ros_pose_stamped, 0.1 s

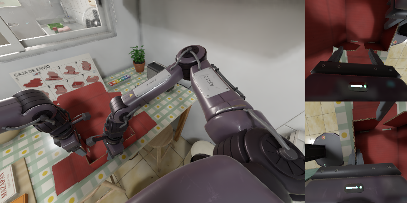R 384 21 36, -4 42 -91, 100 8 0, 3. L 479 106 88, 3 0 -100, -100 -6 -3, 80. Base. Camera 120 -45 591, 58 -39 -72, -56 -83 0
right_pose: {position: {x: 0.3840, y: 0.0207, z: 0.0364}, orientation: {x: -0.663, y: -0.717, z: -0.146, w: 0.160}}
right_gripper: {position: 0.0026}
left_pose: {position: {x: 0.4786, y: 0.1064, z: 0.0882}, orientation: {x: -0.728, y: 0.685, z: -0.010, w: 0.010}}
left_gripper: {position: 0.0804}
base: {forward: 0.0000, left: 0.0000, turn_left: 0.000}

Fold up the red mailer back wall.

right_pose: {position: {x: 0.3869, y: 0.0205, z: 0.0319}, orientation: {x: -0.669, y: -0.711, z: -0.148, w: 0.158}}
right_gripper: {position: 0.0017}
left_pose: {position: {x: 0.4577, y: 0.1057, z: 0.0795}, orientation: {x: -0.727, y: 0.686, z: 0.000, w: 0.001}}
left_gripper: {position: 0.0799}
base: {forward: 0.0001, left: 0.0001, turn_left: -0.001}
